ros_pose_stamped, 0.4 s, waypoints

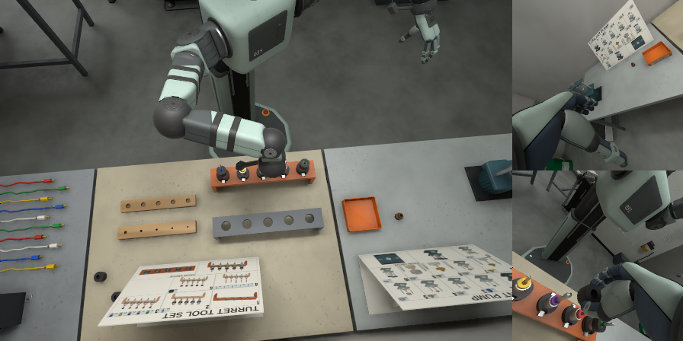R 405 -199 245, 0 0 -100, -69 72 0, 27, tips 13 20 104, 20 59 105, 5 60 105, -9 36 47. L 431 345 354, 0 0 -100, -100 0 0, 81, tips 13 10 103, 18 -89 104, 3 -89 105, -11 -90 102. Base. Camera 664 -445 1087, -27 20 -94, 60 80 0
right_pose: {position: {x: 0.4053, y: -0.1993, z: 0.2448}, orientation: {x: 0.374, y: -0.927, z: -0.002, w: 0.001}}
right_gripper: {position: 0.0274}
right_thumb: {thumb_x: 0.0126, thumb_y: 0.0197, thumb_z: 0.1042}
right_index: {index_x: 0.0199, index_y: 0.0594, index_z: 0.1053}
right_middle: {middle_x: 0.0052, middle_y: 0.0600, middle_z: 0.1050}
right_ring: {ring_x: -0.0088, ring_y: 0.0362, ring_z: 0.0465}
left_pose: {position: {x: 0.4307, y: 0.3453, z: 0.3540}, orientation: {x: 0.707, y: -0.707, z: -0.001, w: 0.001}}
left_gripper: {position: 0.0806}
left_thumb: {thumb_x: 0.0126, thumb_y: 0.0103, thumb_z: 0.1033}
left_index: {index_x: 0.0177, index_y: -0.0890, index_z: 0.1043}
left_middle: {middle_x: 0.0034, middle_y: -0.0895, middle_z: 0.1053}
left_ring: {ring_x: -0.0105, ring_y: -0.0901, ring_z: 0.1021}
base: {forward: 0.0000, left: 0.0000, turn_left: 0.000}

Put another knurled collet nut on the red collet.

right_pose: {position: {x: 0.4357, y: -0.1524, z: 0.2119}, orientation: {x: 0.469, y: -0.883, z: 0.001, w: -0.003}}
right_gripper: {position: 0.0124}
right_thumb: {thumb_x: 0.0141, thumb_y: 0.0318, thumb_z: 0.1012}
right_index: {index_x: 0.0190, index_y: 0.0531, index_z: 0.1039}
right_middle: {middle_x: 0.0051, middle_y: 0.0546, middle_z: 0.1036}
right_ring: {ring_x: -0.0088, ring_y: 0.0364, ring_z: 0.0463}
left_pose: {position: {x: 0.4297, y: 0.3465, z: 0.3539}, orientation: {x: 0.707, y: -0.707, z: 0.000, w: 0.001}}
base: {forward: 0.0000, left: -0.0001, turn_left: 0.000}
